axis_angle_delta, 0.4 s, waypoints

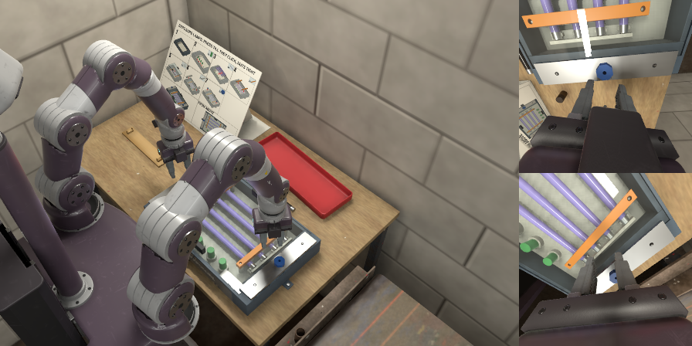R 409 -145 102, 0 0 -100, 82 -57 0, 32. L 387 227 101, 0 0 -100, -97 26 0, 40. Base. Camera -128 -682 1241, 45 48 -75, 73 -68 -1

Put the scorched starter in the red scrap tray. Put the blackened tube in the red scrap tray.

right position: 2.9 8.0 -0.1; rotation: 0.02 0.01 1.00 24.0; gripper: 2.8
left position: 0.2 3.2 0.0; rotation: 0.00 0.00 1.00 48.2; gripper: 3.9
base: 0.0 0.0 0.0
